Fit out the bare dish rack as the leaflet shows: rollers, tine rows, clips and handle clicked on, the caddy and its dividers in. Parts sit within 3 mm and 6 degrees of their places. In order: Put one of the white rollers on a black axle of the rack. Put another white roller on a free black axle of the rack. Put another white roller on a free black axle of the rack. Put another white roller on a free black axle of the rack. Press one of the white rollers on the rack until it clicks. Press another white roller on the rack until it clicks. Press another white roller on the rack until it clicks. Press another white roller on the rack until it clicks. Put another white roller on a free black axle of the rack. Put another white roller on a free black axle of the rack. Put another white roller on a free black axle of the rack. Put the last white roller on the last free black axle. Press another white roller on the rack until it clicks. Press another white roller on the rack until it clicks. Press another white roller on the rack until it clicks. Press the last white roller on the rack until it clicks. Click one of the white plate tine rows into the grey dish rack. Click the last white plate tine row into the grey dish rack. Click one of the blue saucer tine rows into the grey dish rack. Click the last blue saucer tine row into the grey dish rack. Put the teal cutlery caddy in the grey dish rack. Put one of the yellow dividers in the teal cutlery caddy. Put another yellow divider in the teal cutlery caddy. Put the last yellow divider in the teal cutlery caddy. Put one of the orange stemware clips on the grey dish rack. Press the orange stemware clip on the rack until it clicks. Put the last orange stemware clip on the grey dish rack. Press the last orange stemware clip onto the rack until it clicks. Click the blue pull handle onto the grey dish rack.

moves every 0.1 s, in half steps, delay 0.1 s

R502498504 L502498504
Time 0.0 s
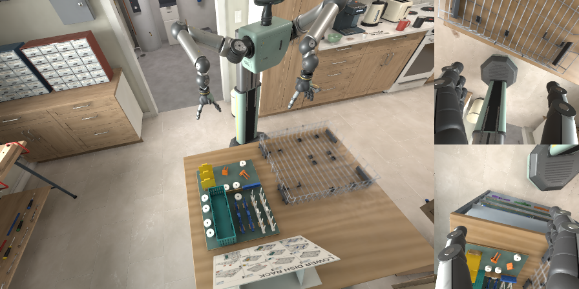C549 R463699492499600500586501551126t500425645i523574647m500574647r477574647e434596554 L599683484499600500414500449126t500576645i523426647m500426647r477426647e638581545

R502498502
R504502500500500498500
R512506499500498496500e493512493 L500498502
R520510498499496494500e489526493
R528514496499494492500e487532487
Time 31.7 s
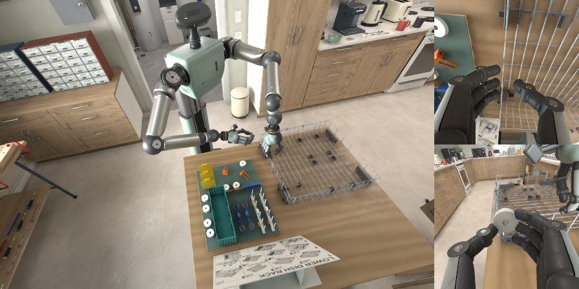C549 R527721455596525512513498401025t500478645i523520646m500520646r477514645e402671407 L554722421504598480598500520021t500520645i523482646m500482646r477482646e557629506

hold
R501500503 L498496504
hold
R501498503t500508498i500494499m500493498r500501500
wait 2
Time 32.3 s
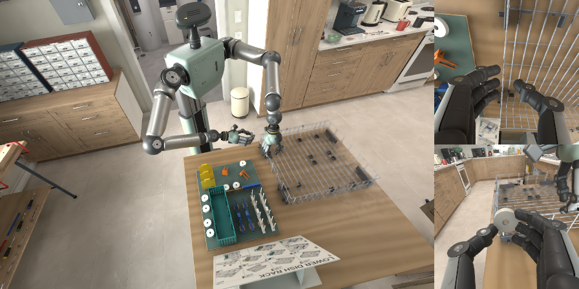C549 R528721455596525512513498401025t500478645i523520646m500520646r477515645e402672407 L554722421504598480598500520021t500520645i523482646m500482646r477482646e557629506

Ri500494498 L494506498
Rt500507498m500494498 L492514494497500501500
Rr500501500 L493522495
Ri500495498 L500526500
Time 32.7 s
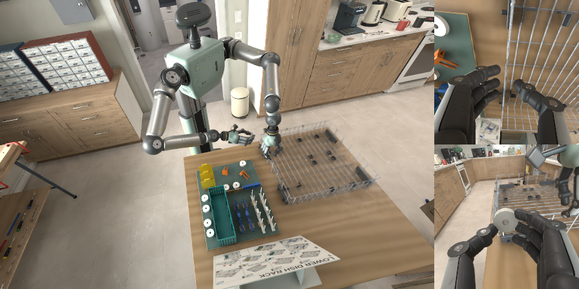C549 R528721455596525513513498401025t500478645i523520646m500520646r477515645e402672407 L553724420503598479598501520021t500520645i523482646m500482646r477482646e556630506

L498528504
L498528504
Rt500508498i500494499r500499500 L498516504
Rt500509497m500493498
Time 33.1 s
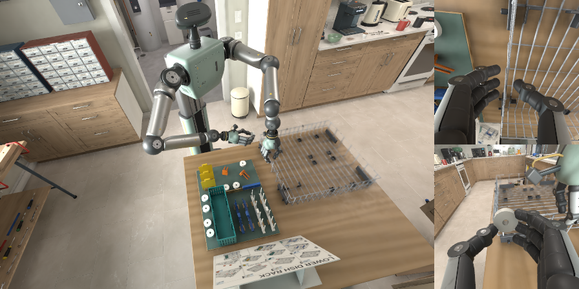C549 R528721455596525512513498401025t500478645i523520646m500520646r477516645e402672407 L553730419503598479598501520021t500520645i523482646m500482646r477482646e555634505

hold
hold
Rt500507498i500494498 Lt500499500i500501500m500501500r500501500
L501496503t500495500i500504500m500504500r500504500
Rt500506498m500494498r500501500
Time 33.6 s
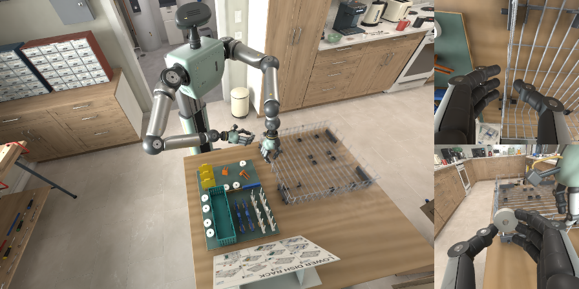C549 R528721455596525513513498401025t500478645i523520646m500520646r477515645e402672407 L553730419503598479598501520019t500519645i523483646m500483646r477483646e555635505

L498498504t500495500i500504500m500504500r500504500
Ri500495498 L498500504t500495500i500504500m500504500r500504500
Rt500508497 Lt500495500i500504500m500504500r500504500
Rt500509497i500494498m500494498r500499500 Lt500495500i500504500m500504500r500504500
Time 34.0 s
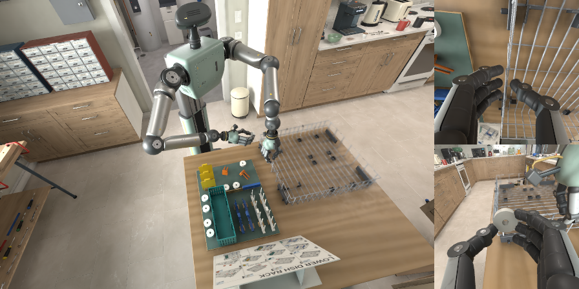C549 R528721455596525512513498401025t500478645i523520646m500520646r477516645e402672407 L553730419503598479598501520008t500513645i523487646m500487646r477487646e555635505

Rt500510497m500493498 Lt500495500i500504500m500504500r500504500
Rt500511496i500493498m500492497r500498499 Lt500495500i500504500m500504500r500504500
Lt500495500i500505500m500505500r500505500
Li500505500m500505500r500505500
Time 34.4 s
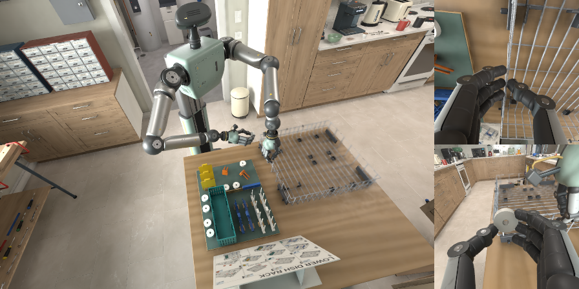C549 R528721455596525512513498401024t500478644i523520646m500520646r477514645e402672407 L553731419503598479598501520000t500508645i523492646m500492647r477492647e555635505

Ri500492498 Lt500493497i500503499m500503499r500503499
Rt500511496m500491497r500499500 Lt500479488i500509495m500511495r500511495
Rt500512496 L500496504t500473482i500512493m500515492r500514492
Ri500491497 L500486504499500502500t500473481i500511494m500516492r500515492
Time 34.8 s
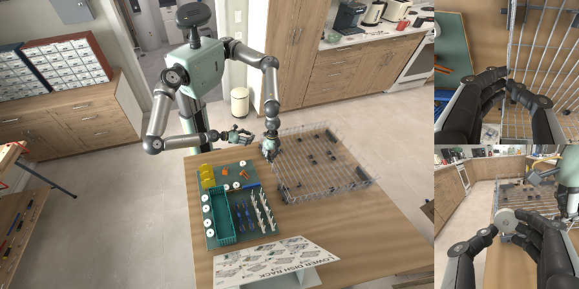C549 R528722455596525513513498401024t500479644i523520646m500520646r477513644e402672407 L553731419503598479598501520000t500504644i523501643m500492647r477494646e555635505

L502470505498500506500t500472479i500508496m500518490r500516491
L508450506496498509500t500470477i500508496m500521489r500518490
L516438509497498512500t500470476
L518428508496500514500t500471477m500524488r500517491
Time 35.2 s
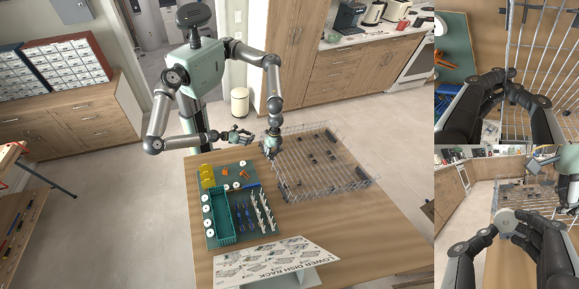C549 R528721455596525513513498401024t500479644i523520646m500520646r477513644e402672407 L555723420497597478598507520000t500500641i523507639m500490647r477499644e559631508

Rt500511497i500492498 L520428509496500516500i500503499
L520432509496498516500t500473479i500501500
R501498503 L522436509498498516500
R510500502 L522438509496500514500i500503499e503472508
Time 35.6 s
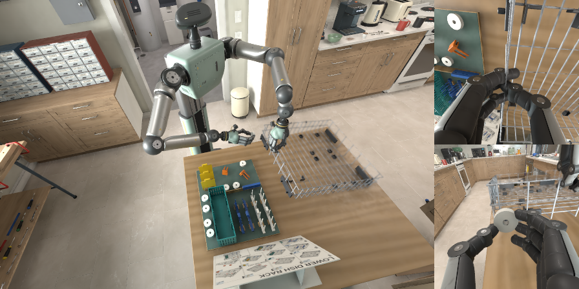C549 R528722455596525513513498401024t500479645i523521646m500520646r477513644e402672407 L559710421486596476596519519000t500499641i523509639m500489647r477501643e562626512

R521500502t500509497m500492498r500501501 L520442508497500512500i500503498r500512494e505474509
R526500505t500508497i500493498 L512462507499498508500e501488503
R524500504m500493498r500502500 L504482506498498504500e495498496
R514500504t500507498r500501500 Lr500510494e497500497
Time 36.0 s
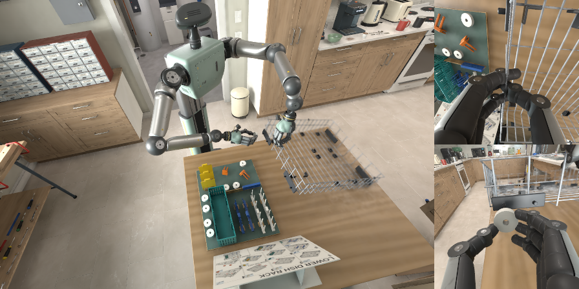C549 R532722455596525512513498401025t500478645i523521646m500521646r477514645e405673407 L562703421480595474595525519000t500499641i523511638m500489647r477502643e563622514

R504498502
Rt500508497
Li500502499
Lr500510495
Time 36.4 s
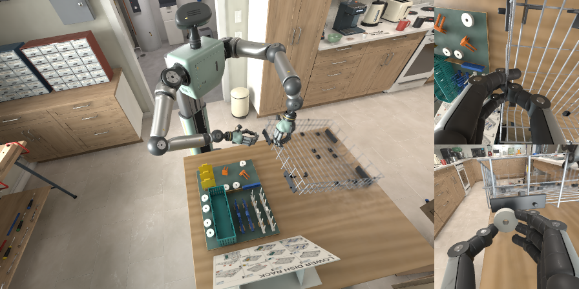C549 R534722455596525512513498401025t500478645i523520646m500521646r477515645e407673407 L562703421480595474595525519000t500498641i523511638m500489647r477502643e563622514

hold
Rt500510497i500492498m500492498r500499500 L498494506
Rt500511497 Lm500526488
Rm500491497r500498499 Li500502498
Ri500491498r500499500 L500492506
Rt500510497i500492498 Li500503498m500527487
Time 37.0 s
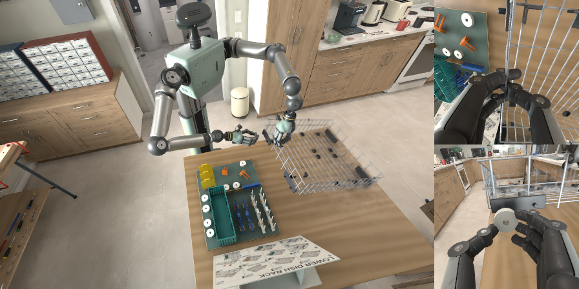C549 R534722455596525512513498401024t500478645i523520646m500521646r477514645e407673407 L562703421480595474595525519000t500498640i523512637m500489647r477503643e563622514

Rt500509498m500492498r500501501 Li500502499r500509495
R506496507499498502500t500507498i500493498m500493498 Lt500474479
R519492512500496504500i500494498r500502500
R527492513500496506500t500506498i500495498m500494498r500502500 Li500503498
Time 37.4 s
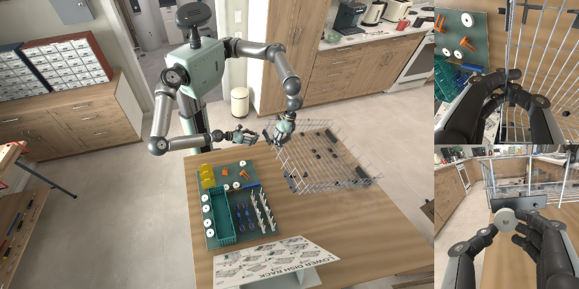C549 R535722456596526513514499401025t500478645i523520647m500520646r477514645e407673406 L562703421480595474595525519000t500498640i523512637m500488648r477503643e564622514

R526498511500496504500t500505498
R520500509i500495499m500495499e528500496
R516502509t500507498m500494499 Lt500474479
R515504506t500510497i500493498m500493498r500499500
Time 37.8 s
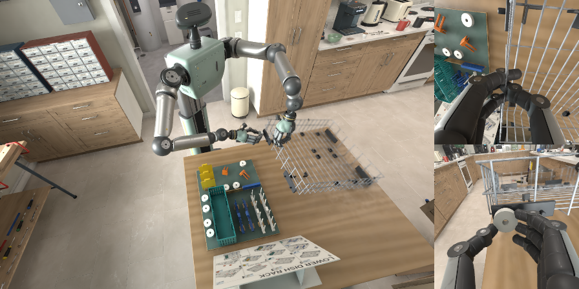C549 R541722457595528516516499401025t500477645i523520646m500520646r477516645e414673406 L562703421480595474595525519000t500498640i523512637m500488648r477503643e564622514

R515502506r500498500 Lr500508495
R512502507t500510497m500492498
Rt500509497m500493498
L498492506r500508496
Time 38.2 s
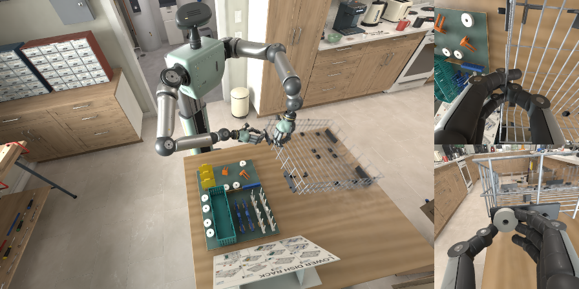C549 R543723458595528516516499401024t500478645i523520646m500520646r477514645e416674406 L562703421480595474595525519000t500498640i523512637m500488648r477502643e564622514

Rt500508498i500494499r500501500 Li500503498
Rt500507498m500494498
Rt500503499i500497499m500497499
R500496504t500501500i500500499m500499500r500499500 Li500504498
Rt500499500m500501500r500499500
R500498504i500501500r500501500
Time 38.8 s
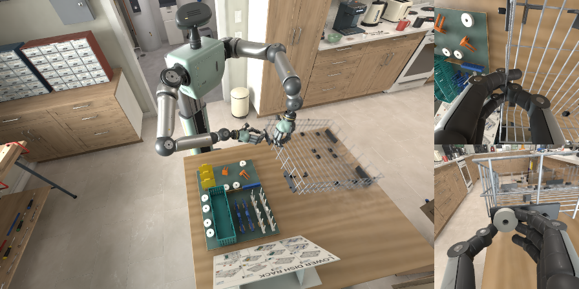C549 R543722458595528515516499401026t500477645i523521646m500521647r477515645e416674406 L562703421480595474595525519000t500498640i523512637m500488648r477502643e564622514

Rt500499500i500501500m500501500r500502500
Rt500499500i500501500m500501500 Li500504497
Rt500495500i500505500m500505500r500506500
Rt500490500i500509500m500508500r500513501
R491496501i500509500m500509500r500514501
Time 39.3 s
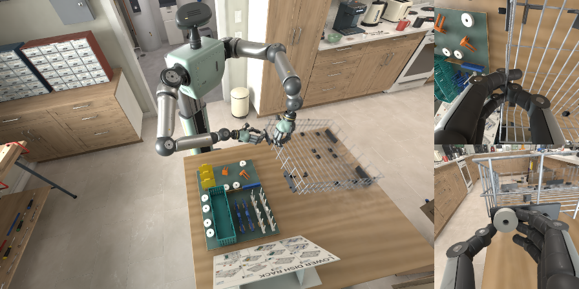C549 R543723458595528516516499401030t500475645i523523646m500523647r477517645e416674406 L562703421480595474595525519000t500498640i523513637m500488648r477503643e564622514

R477492499t500494500r500511501
R465488496 Lr500507496
R458486496
R467490497
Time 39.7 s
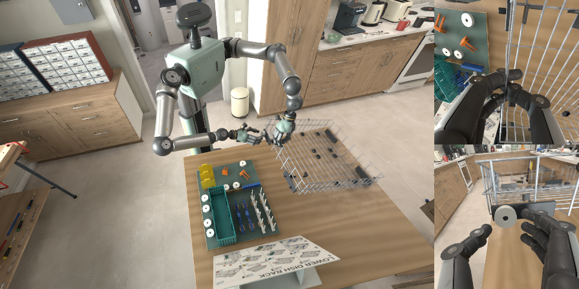C549 R538721457595528515516499401047t500467645i523532646m500532647r477531646e410672405 L562703421480595474595525519000t500498640i523513636m500488648r477503643e564622514

R484494502
hold
hold
R498496506487492499500
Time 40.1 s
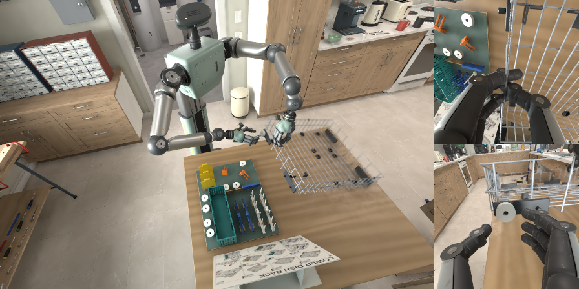C549 R535720456595528516516499401048t500467645i523532646m500532647r477531647e408671405 L562703421480595474595525519000t500498640i523513636m500488648r477503643e564622514

R497490507473482497500 Li500504497
R498486510462474497500e511466483 Lr500507497
R499484513454470496500
R498480514448464494500
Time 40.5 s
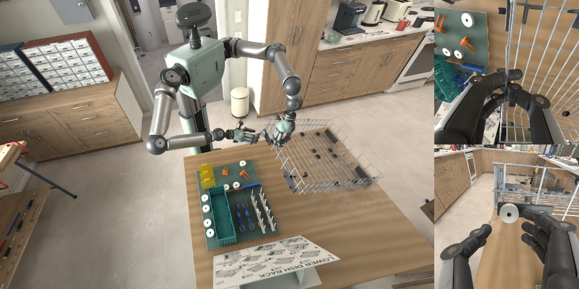C549 R535719457593530521528482406048t500466645i523532646m500532647r477531647e408667403 L562703421480595474595525519000t500498640i523513636m500488648r477503643e564622514

R498478514444460494500 Lr500507496
R498478514441460495500
R498478516441460495500
R496480516441460495500
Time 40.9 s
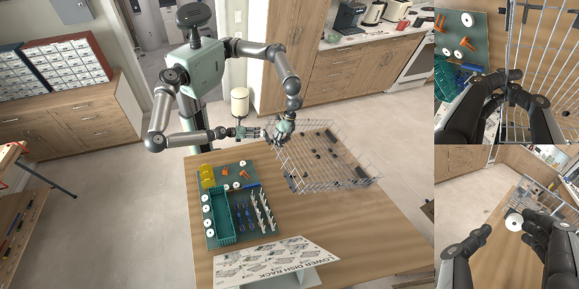C549 R534714460586539534552442437048t500466645i523532646m500532647r477531647e411657399 L562703421480595474595525519000t500498640i523513636m500488648r477503644e564622514

R496480514441460495500e528450484
R495482511444458494500
R494486504446456495500
R488492497447454493500
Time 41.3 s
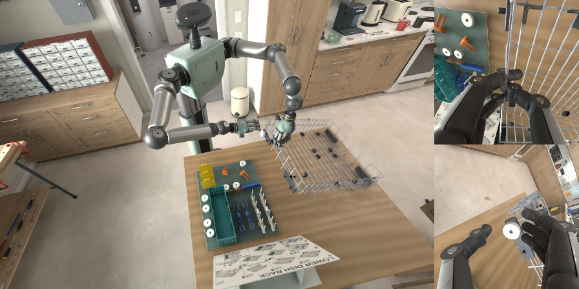C549 R533711462576551540561422484048t500466645i523532646m500532647r477531647e417647397 L562703421480595474595525519000t500498640i523513636m500488648r477503644e564622514

R486494492447452491500
R484496487449452492500
R484496482451450493500e521456496 Lr500506497
R481496479455450494500e525456497
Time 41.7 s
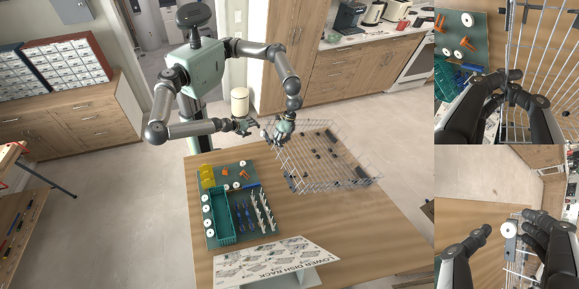C549 R530710459565563543551422536048t500466645i523532646m500532647r477531647e419639395 L562703421480595474595525519000t500498640i523513636m500488648r477503643e564622514

R481496477457452495500e520460498
R481498477463458495500e516464498
R483496478467460497500
R481496473467458497500
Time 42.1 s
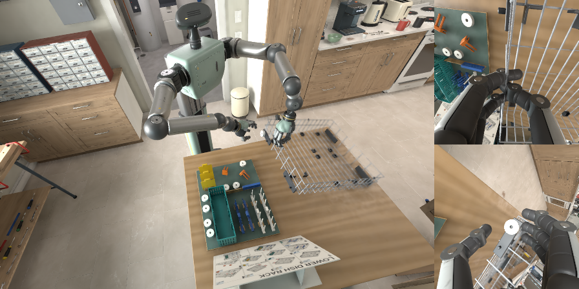C549 R526710453553574542529437572048t500466645i523532646m500532647r477531647e422630395 L562703421480595474595525519000t500498640i523513636m500488648r477503644e564622514

R480498465465452496500
R476496459464446498500
R474496452462444497500 Li500505497
R472496447464440498500e521456507
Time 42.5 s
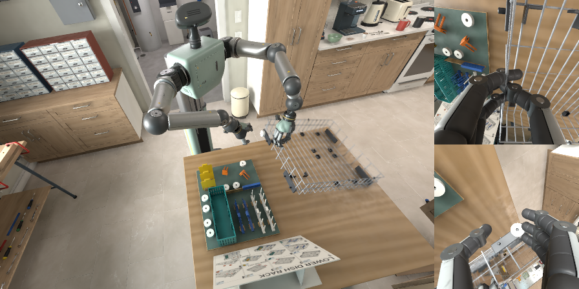C549 R521710445539583539496459591048t500466645i523532646m500532647r477531647e424623396 L562703421480595474595525519000t500498640i523513636m500488648r477503644e564622514

R468496441465438501500
R468496437464438502500
R467498434468436504500 Lt500474479
R466504431472436505500
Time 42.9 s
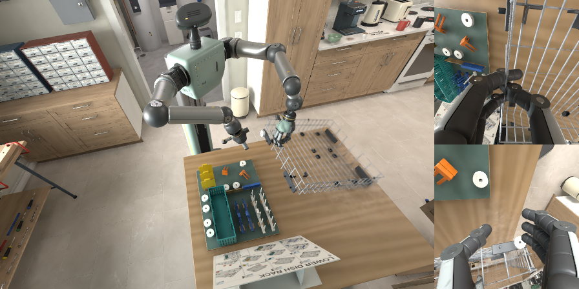C549 R514710431523592530454483587048t500466645i523532646m500532647r477531647e428614398 L562703421480595474595525519000t500498640i523513636m500488648r477503644e564622514

R463514424473434508500
R462532421478434512500e547496507
R460548418483434515500e553522503 Li500505496
R459556418485434515500e551532502
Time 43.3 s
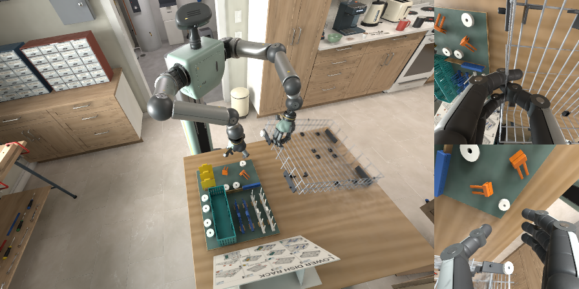C549 R506715413503598520418491557048t500466645i523532646m500532647r477531647e436613399 L562703421480595474595525519000t500497640i523513636m500488648r477503644e564622514

R456556419483434515500e550534504
R460550429483440515500e549522507
R466544440486450512500e543522507
R473534452489460511500e529526503 Li500504497
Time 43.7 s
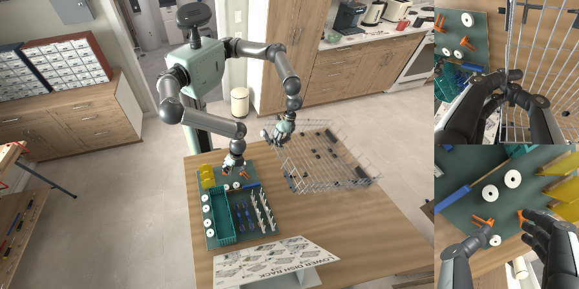C549 R497727395486599507402485515048t500466645i523532646m500532647r477531647e443618400 L562703421480595474595525519000t500497640i523513636m500488648r477503644e564622514

R478526465492470508500e521522502
R487512484494482504500
hold
R500496504
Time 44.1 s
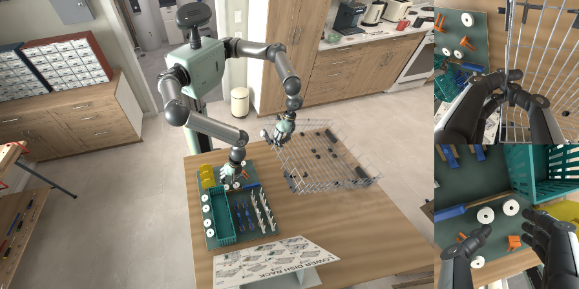C549 R493732388480598500402480497048t500466645i523532646m500532647r477531647e445620400 L562703421480595474595525519000t500497640i523513636m500488648r477503644e564622514

hold
hold
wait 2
R498496506
hold
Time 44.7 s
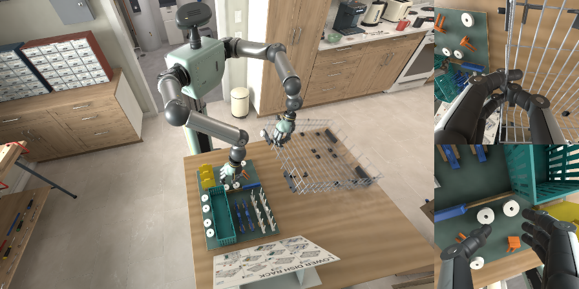C549 R493732388480598499402480498048t500466645i523532646m500532647r477531647e445620400 L562703421480595474595525519000t500497640i523513636m500488648r477503644e564622514

hold
hold
R503514503
R505532504
R505544504e521540502
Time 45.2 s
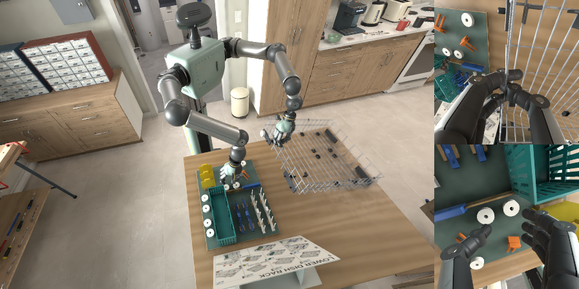C549 R494734388480598499402480498048t500466645i523532646m500532647r477531647e447622400 L562703421480595474595525519000t500497640i523513636m500488648r477503644e564622514

R501546503e510548498
R498538504
R497526503
R498512504
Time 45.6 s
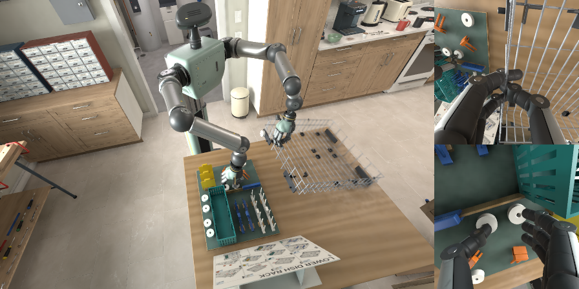C549 R494743388480598499402480498047t500467645i523532646m500532647r477531647e448629400 L562703421480595474595525519000t500497640i523513636m500488648r477503644e564622514

R496508505
R500506511
R505506519t500497501
R509506525t500496501
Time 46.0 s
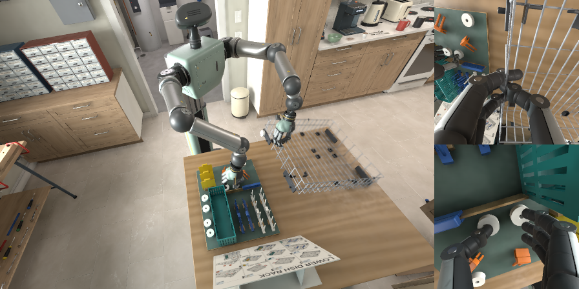C549 R495744389481598499402481498044t500470644i523532646m500532647r477531647e448630400 L562703422480595474595525519000t500497640i523513636m500488648r477503644e564622514

R509504525t500494501
R505504519t500492502
R500500511t500491502
R499482508t500490502
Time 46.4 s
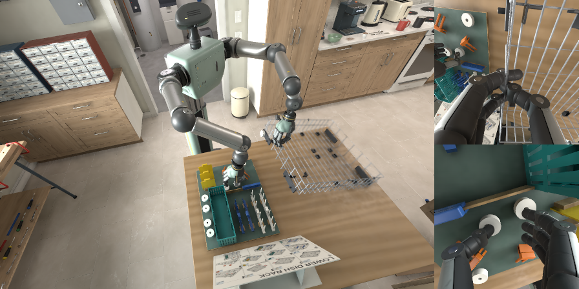C549 R497744392481598499402481498043t500471644i523532646m500532647r477531647e450630400 L562703421480595474595525519000t500497640i523513636m500488648r477503644e564622514

R498462506t500490502
R498448504t500497500
R498448506t500502499
R500466504t500504499
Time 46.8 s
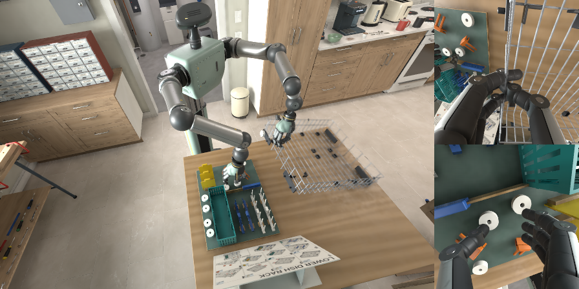C549 R497736392481598499402481498052t500462646i523532646m500532647r477531647e447625400 L562703421480595474595525519000t500497640i523513636m500488648r477503644e564622514

hold
hold
hold
R512504498499500491500
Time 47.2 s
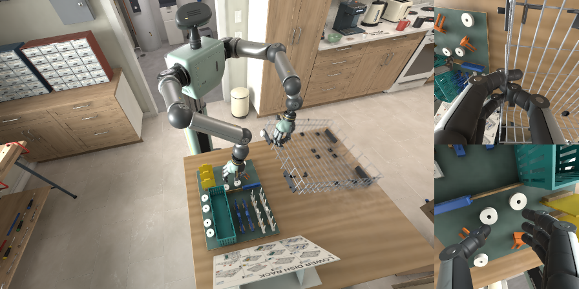C549 R497734392480598499402480498049t500465645i523532646m500532647r477531647e448624400 L562703421480595474595525519000t500497640i523513636m500488648r477503644e564622514

R527510492501500483500
R531514489501500483500
R530514491501500483500
R519508497
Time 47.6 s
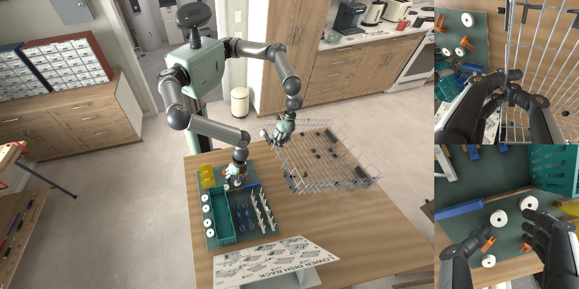C549 R503737390491600500400491498049t500466645i523532646m500532647r477531647e445627399 L562703421480595474595525519000t500497640i523513636m500488648r477503644e564622514

R506500500500500496500
R500496504
hold
R498500504
